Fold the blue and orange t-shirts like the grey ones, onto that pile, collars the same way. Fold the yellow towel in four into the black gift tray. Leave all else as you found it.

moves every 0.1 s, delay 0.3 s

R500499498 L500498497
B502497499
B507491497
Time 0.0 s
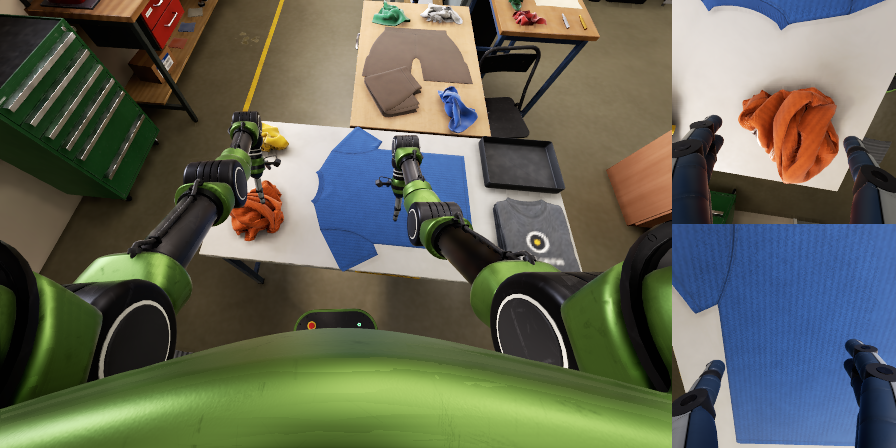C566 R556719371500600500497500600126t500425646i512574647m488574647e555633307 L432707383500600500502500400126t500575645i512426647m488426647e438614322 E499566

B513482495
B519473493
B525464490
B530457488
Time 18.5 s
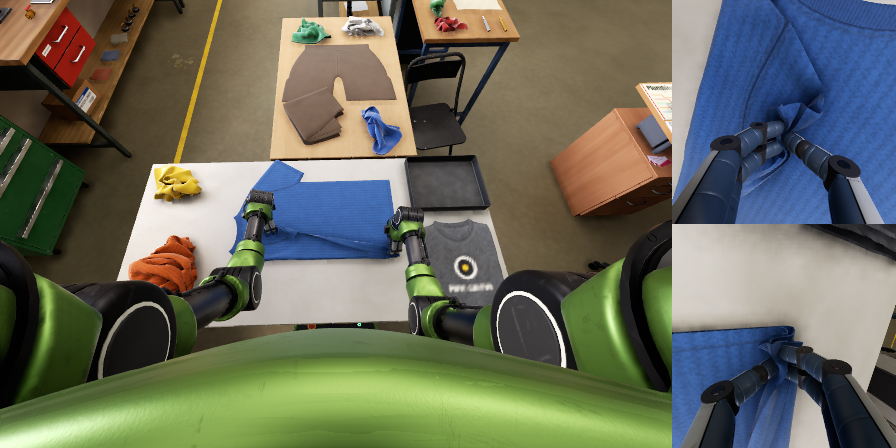C566 R556746330501591458516458411000t500489644i512503646m488504646e555653258 L432745354500597474464524590000t500506644i512492646m488493646e443649275 E499566

R500499502t500522488i500485491m500482490 L500499502t500478486i500517490m500518490
R500499503t500505496i500502498m500501497 L500499503t500497496i500501497m500501497
R500498504t500488501i500519501m500518500 L500499503t500516500i500485500m500485500
R500498504t500483502i500523501m500522500 L500499503t500521502i500481501m500482501
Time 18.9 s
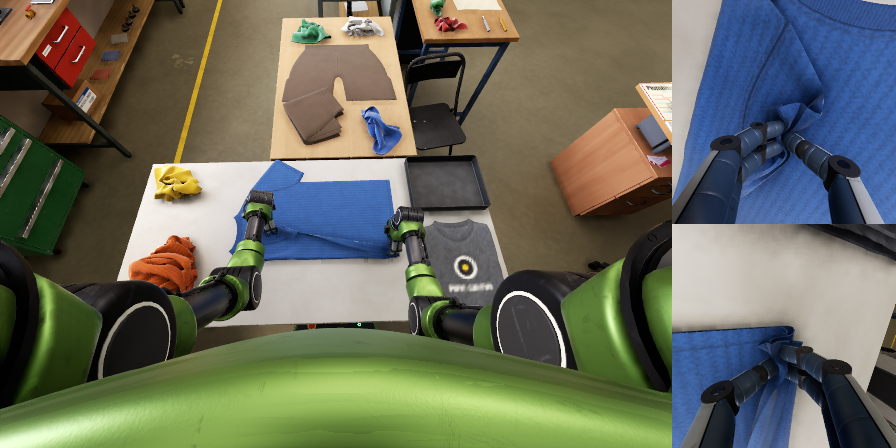C566 R556746330501591458516458411000t500489644i512503646m488504646e555653258 L432745354500597474464524590000t500506644i512492646m488493646e443649275 E499566

R500498504t500481502i500521501m500522501 L500499503t500523502i500482501m500481501
R499498503t500491501i500510500m500511500 L500499503t500511501i500491501m500491501
R499498503i500503500m500503500 L500498503t500503500i500497500m500497500
R500498503t500501500 L500498503t500498500
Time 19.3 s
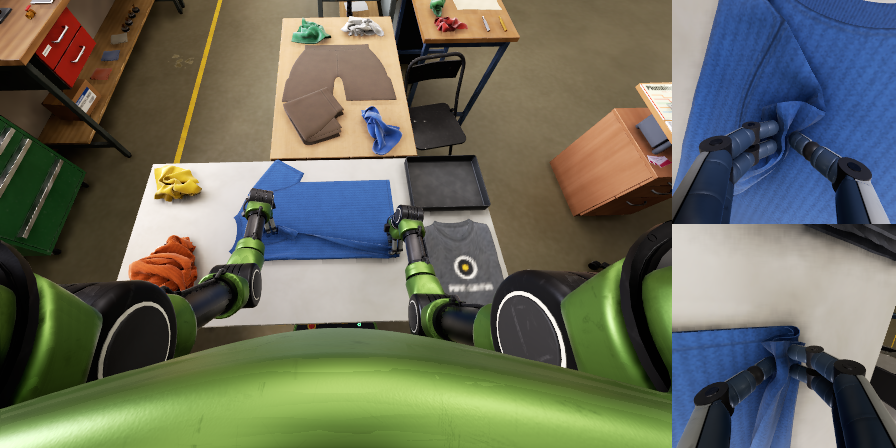C566 R556746332501591458516458411026t500477645i512521646m488520646e555653260 L432745356500597474464524590026t500522645i512478646m488479646e442649277 E499566

R500498504 L500499503
R500498504 L500499503t500499500
R500496505 L500497504
R500487509505500500500 L500488507503500500500
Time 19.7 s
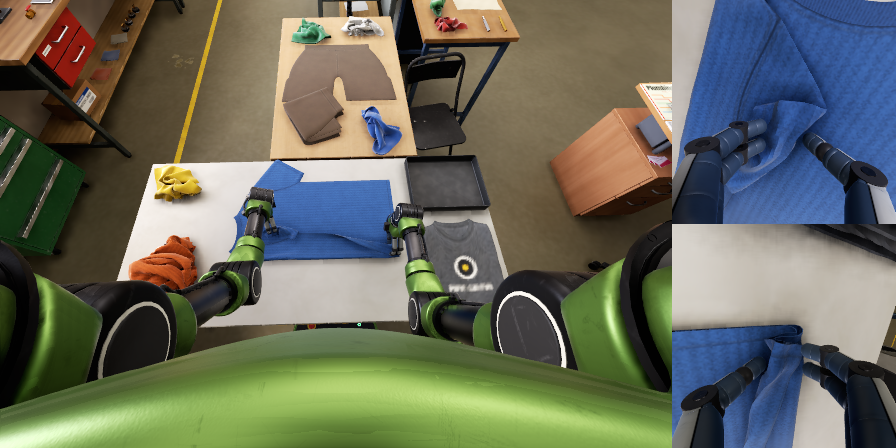C566 R556745333501591458516458411037t500472645i512527646m488527646e555653261 L432745357500597474464524590038t500528645i512473646m488473647e442648278 E499566

R500478513510500500500 L500478510506500500500
R499471515513500500500 L499470512509500500500
R499468516514500500500 L499467513510500500500
R499467517515500501500 L499466514510500500500
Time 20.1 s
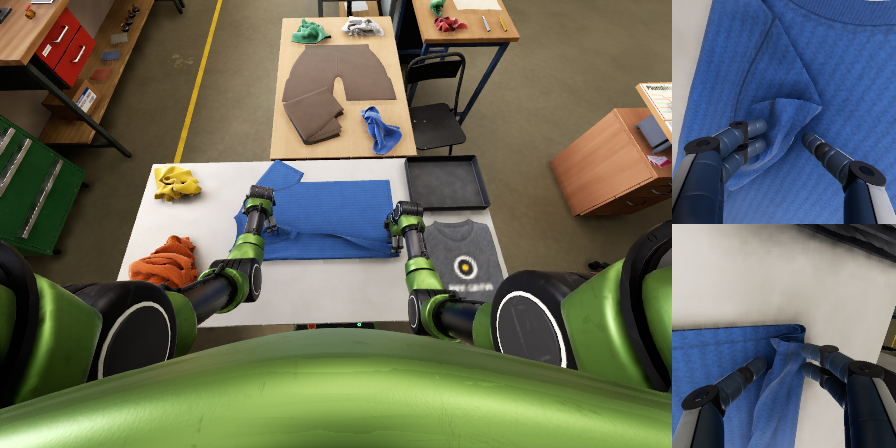C566 R556744335501591459516459410037t500472645i512527646m488526646e555653262 L432744358500597475464524590038t500528645i512473646m488473647e442648279 E499566

R500466519515500501500 L500465514510500500500
R500461526513499501500 L500460511510500500500
R500455533510499500500 L500455508511500501500
R499449539508499500500 L500450505511500501500
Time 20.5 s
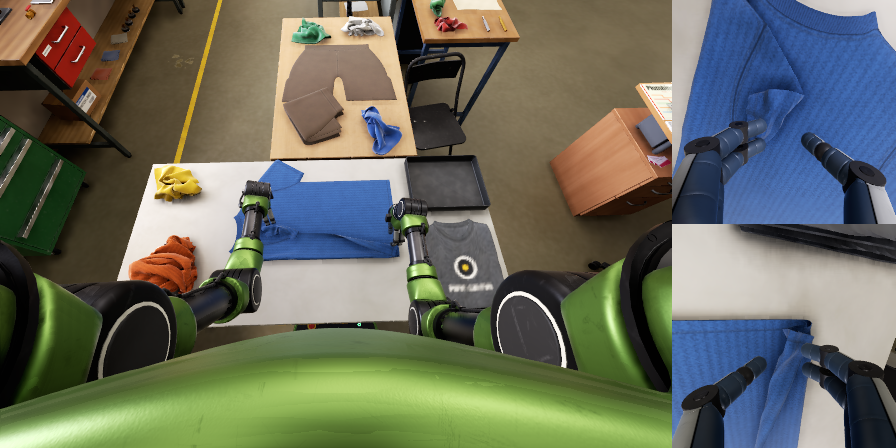C566 R556733342501597476516476404037t500472645i512527646m488526646e555654254 L431733364501599487464513592038t500528645i512473646m488473647e443650272 E499566

R499447541508499500500 L500448504511500500500
R499447541508498500500 L500447503511500500500
R499447541508498501500 L500447503511500500500
R499447542508498501500 L500447503511500500500
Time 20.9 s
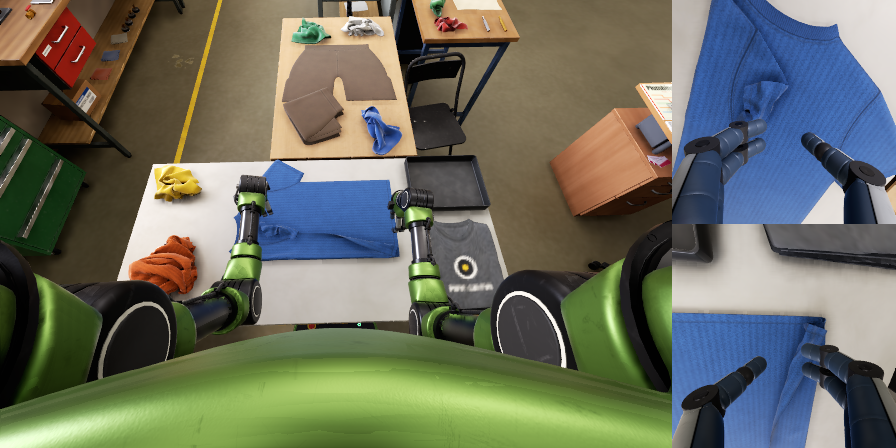C566 R556718353501599487517487402037t500472645i512527646m488526646e555653258 L431718367500600499464501593038t500528645i512473646m488473647e443652265 E499566

R499450539507499500500 L500450503511500500500
R499464527505499500500 L500464502
R499480514
hold
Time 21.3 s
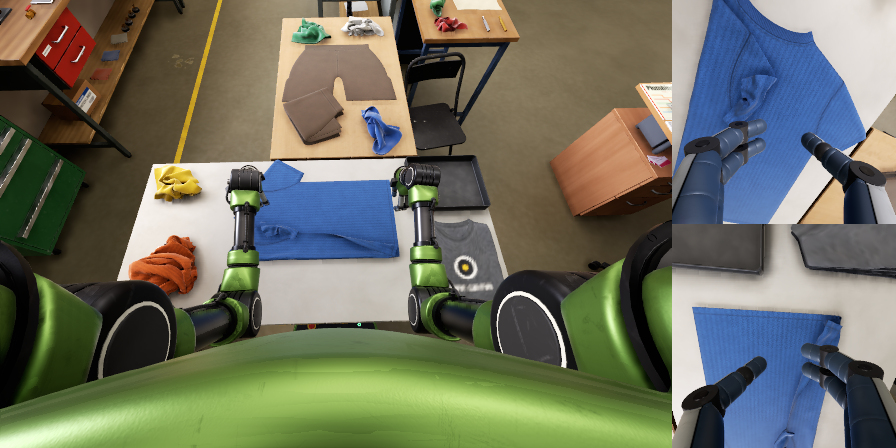C566 R555701368500600497519497402037t500472645i512527646m488526646e556652267 L431700369500599512464489592038t500528645i512473646m488473647e443653259 E499566

hold
hold
hold
hold
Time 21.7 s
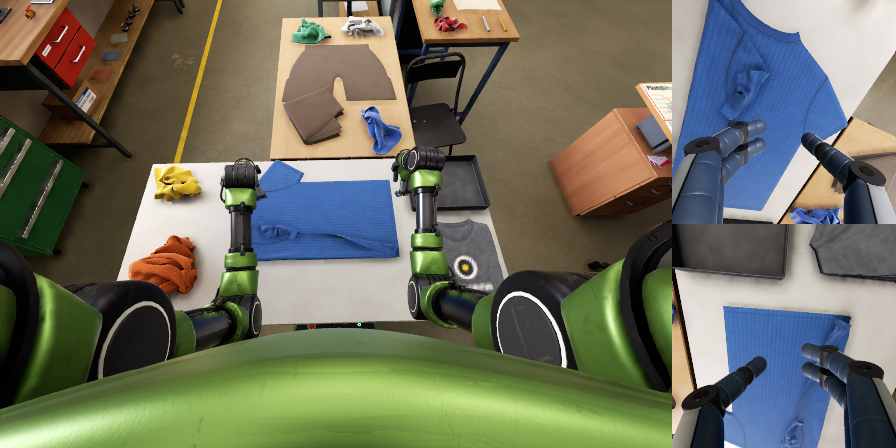C566 R555694373500600500520500402037t500472645i512527646m488526646e556651270 L431694370500599517464484592038t500528645i512473646m488473647e443653259 E499566

hold
R500499499 L500499498
hold
hold
R500499498
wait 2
L500499499
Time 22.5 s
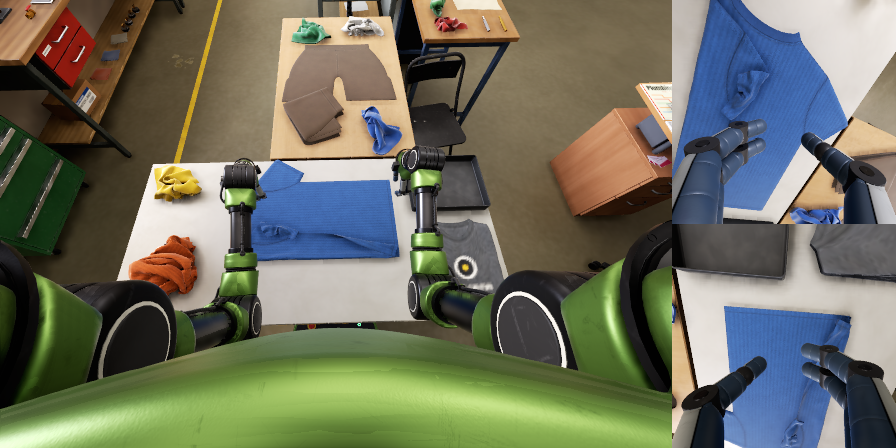C566 R555694373500600500520500402037t500472645i512527646m488526646e556651270 L431693370500599517464484592038t500528645i512473646m488473647e443653259 E499566

R500499499
hold
Re500505503 L500499499501500500500e500505501
Re500508503 Le500509502
Re500511504 L500499499e500511503
R500498499e500512504 Le500512504
Re500513505 Le500513505
Re500515505 Le500515505
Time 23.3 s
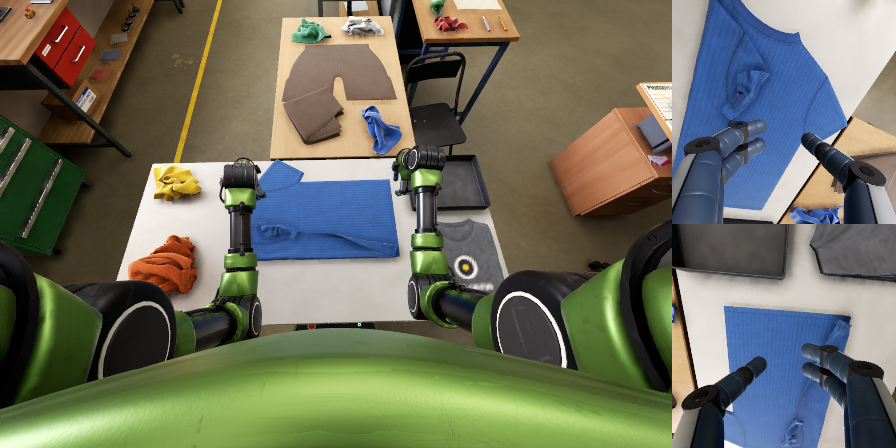C566 R555692373500600500520500402037t500472645i512527646m488526646e556651270 L431692370500599517464484592038t500528645i512473646m488473647e443653258 E499566

Re500516506 L500498499e500517506
Re500518507 Le500519507
Re500519508 Le500520507
Re500521508 Le500522508
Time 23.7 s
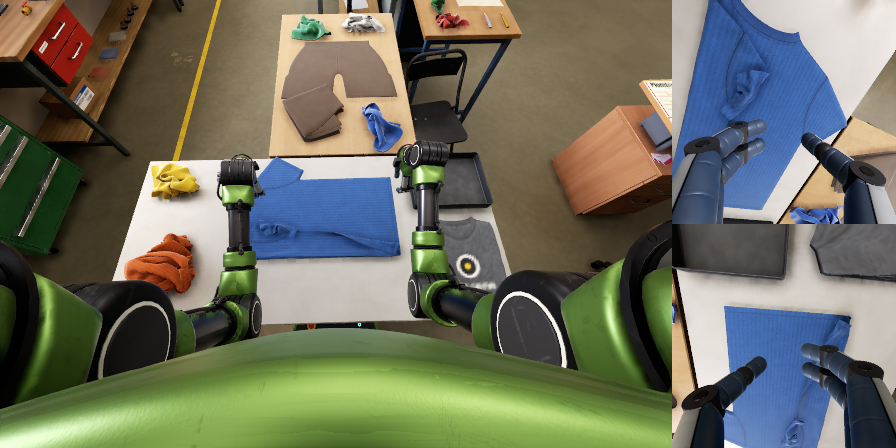C566 R555688373500600500520500402037t500472645i512527646m488526646e556651271 L431688370500598517463484592038t500528645i512473646m488473647e443653259 E499566

Re500522509 Le499523509
Re500523510 Le499524510
Re500523511 Le499524511
Re500523512 Le499524512
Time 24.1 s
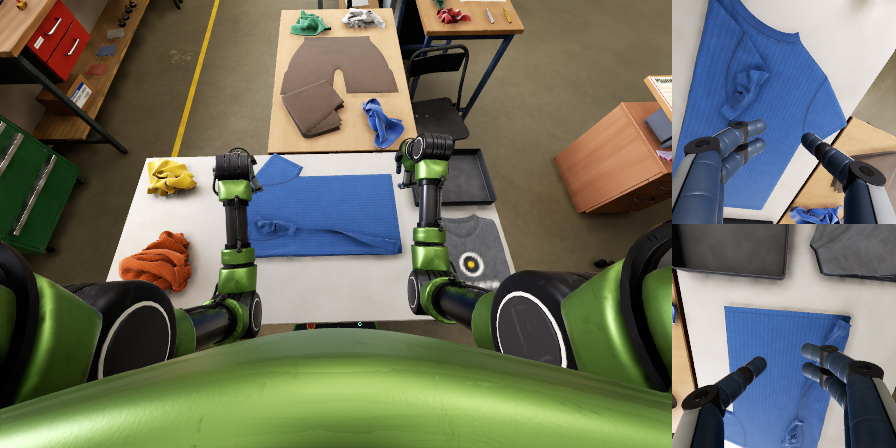C566 R555680373500600500520500402037t500472645i512527646m488526646e556651273 L431680370500598518464484592038t500528645i512473646m488473647e443654261 E499566

Re500523512 Le499524513
Re501523513 Le499524513
Re501522514 Le499524514
Re501522514 Le499524515
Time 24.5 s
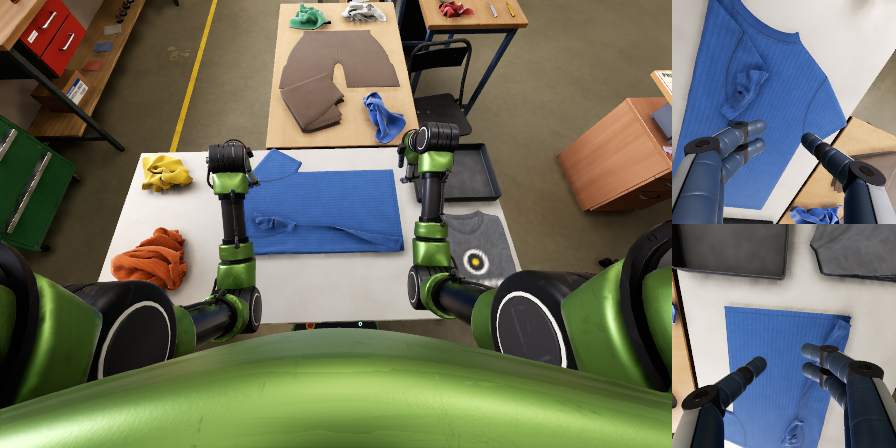C566 R555672373500600500520500402037t500472645i512527646m488526646e556650276 L431672370500598518464484592038t500528645i512473646m488473647e443652264 E499566

R501499499e501522515 Le499524515
Re501522516 Le499523516
Re501521516 Le499523517
Re500521516 Le499522517
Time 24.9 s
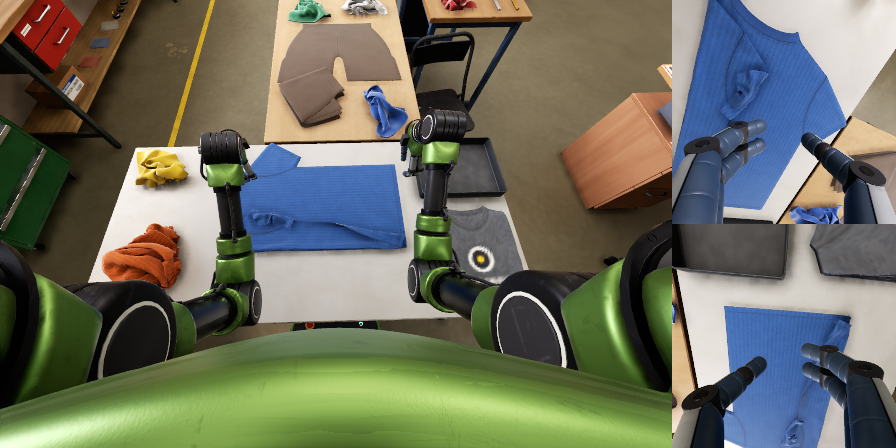C566 R555662373500600500520500402037t500472645i512527646m488526646e556649281 L431662370500598518463484592038t500528645i512473646m488473647e443652269 E499566

Re500520516 Le499522517
Re500520516 Le499521518
Re500519517 Le499521518
Re500519517 Le499520519
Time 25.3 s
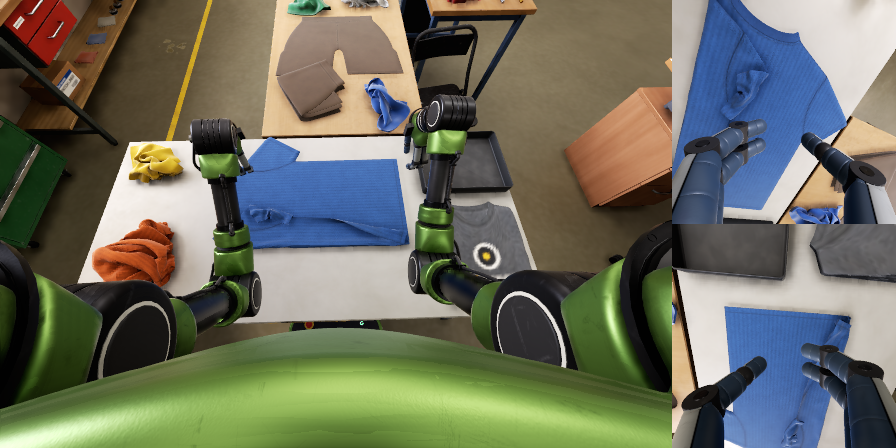C566 R555654373500600500520500402037t500472645i512527646m488526646e556647284 L431654370500598518464484592038t500528645i512473646m488473647e443650272 E499566

Re500518518 Le499520519
Re500518518 Le499519520
Re500517518 Le499519520
Re500517518 L500500499e499518520
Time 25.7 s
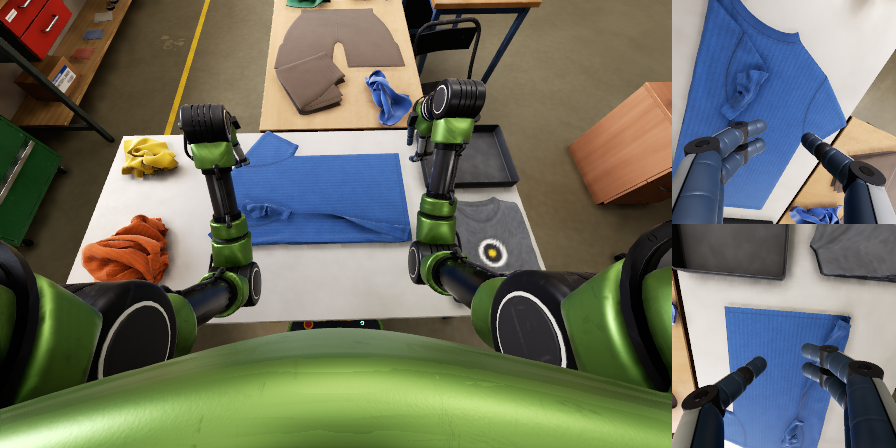C566 R555644373500600500520500402037t500472645i512527646m488526646e556645290 L431644370500598517464484592038t500528645i512473646m488473647e442649279 E499566

R500500499e500516518 Le499517520
Re500514516 Le499515518
Re500511514 Le499512516
Re500509512 Le499510513
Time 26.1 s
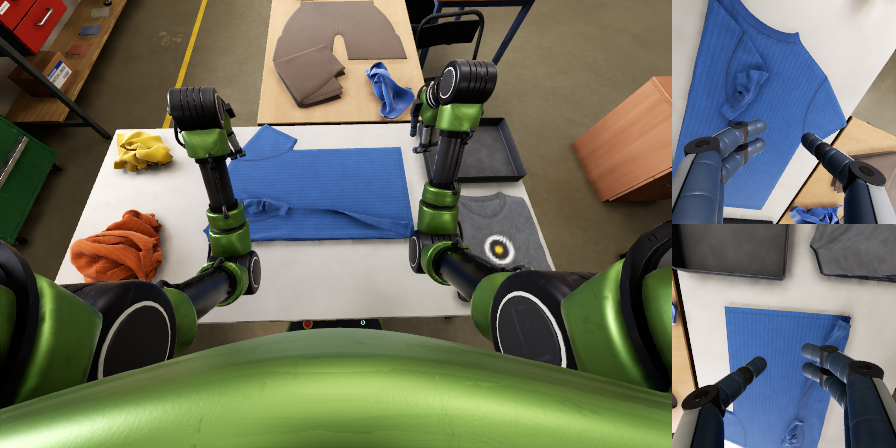C566 R555636373500600500520500402037t500472645i512527646m488526646e557641295 L431636370500598517463484592038t500528645i512473646m488473647e442646284 E499566

Re500507510 Le499508511
Re500506508 Le500507510
L500500499
R500500499e500504506 Le500504506
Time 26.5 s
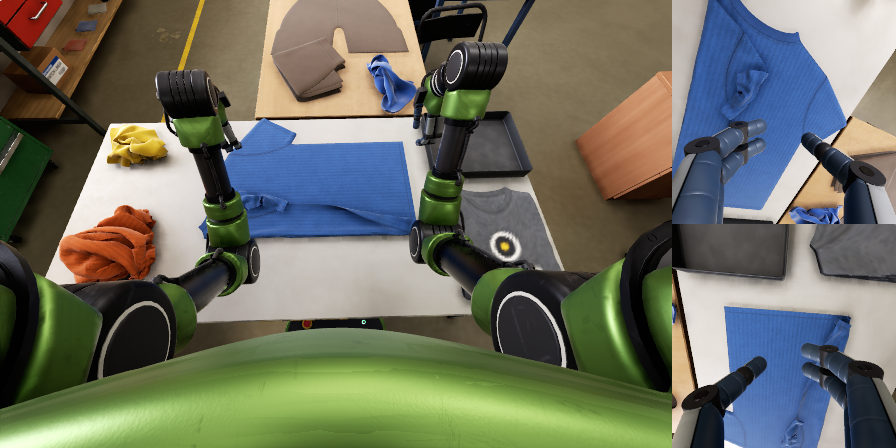C566 R555629373500600500520500402037t500472645i512527646m488526646e557639299 L431629370500598518464484592038t500528645i512473646m488473647e441643289 E499566

Re500503504
hold
hold
hold
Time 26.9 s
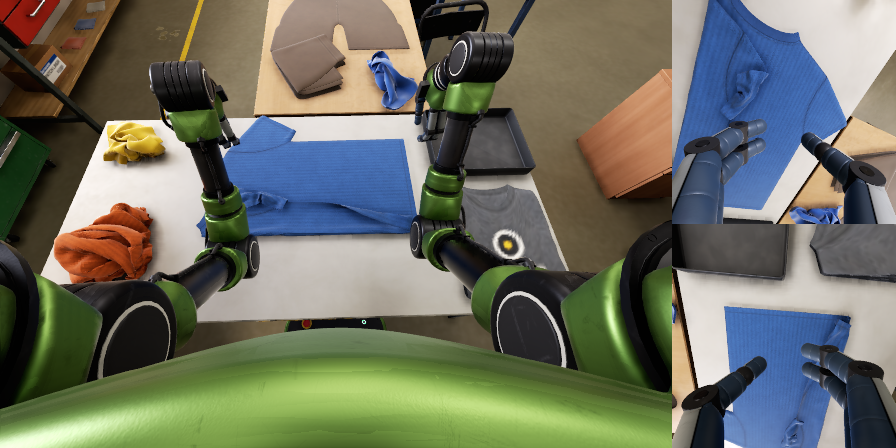C566 R555626373500600500520500402037t500472645i512527646m488526646e557637302 L431626370500598517464484592038t500528645i512473646m488473647e441642291 E499566

hold
B505500500
B516500500
B527500500
B530500500
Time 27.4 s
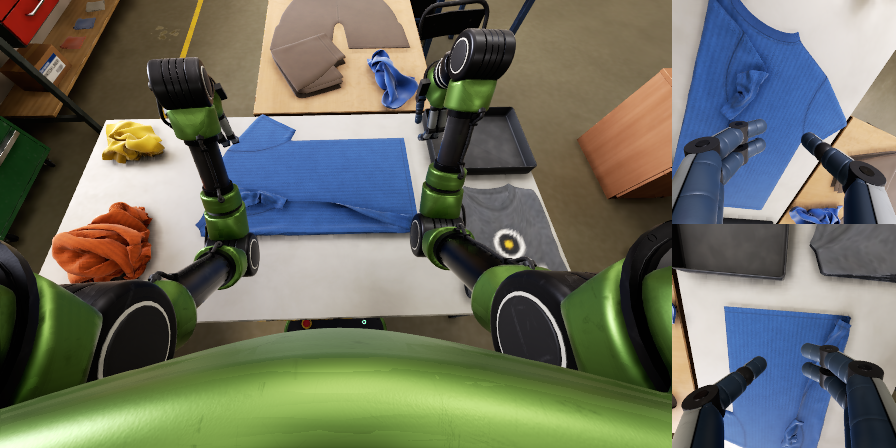C566 R555625373500600500520500402037t500472645i512527646m488526646e557637303 L431625370500598517464484592038t500528645i512473646m488473647e441642293 E499566

B525500501
B513500501
hold
hold
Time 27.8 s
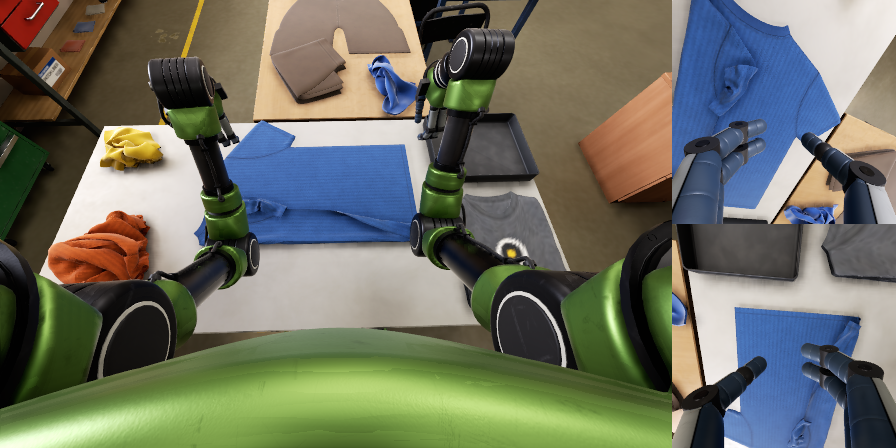C566 R555625373500600500520500402037t500472645i512527646m488526646e557637303 L431625370500598517464484592038t500528645i512473646m488473647e441641293 E499566

hold
hold
hold
hold
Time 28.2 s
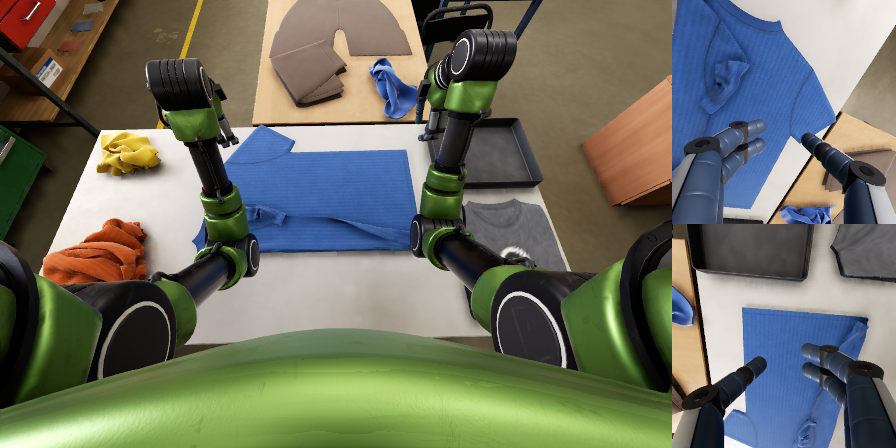C566 R555624372500600500520500402037t500472645i512527646m488526646e557637302 L431624369500598518464483592038t500528645i512473646m488473647e441642292 E499566

hold
hold
hold
hold
